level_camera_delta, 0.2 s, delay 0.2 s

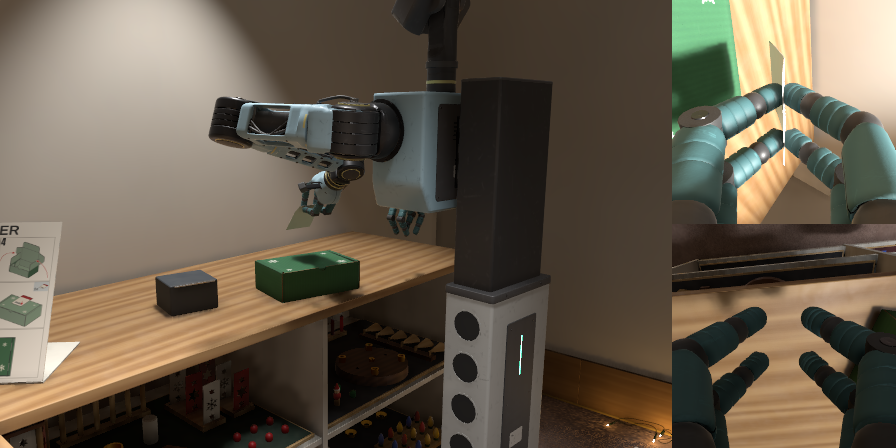R 198 320 1640, 0 100 -1, -74 -1 -68, 22, tips 18 -19 131, 19 19 131, -19 19 131, -19 -19 131. L -65 239 1551, -45 58 68, -31 -82 48, 0, tips 19 5 130, 19 -6 130, -19 -6 130, -19 6 130. Base. Camera 1230, 0 18 98, 100 0 0

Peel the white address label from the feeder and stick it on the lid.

R497498496500500500501t500500500i500501500m500501499r500500500 L496500496500500500500t500493497i500509496m500508496r500490495 B500497499
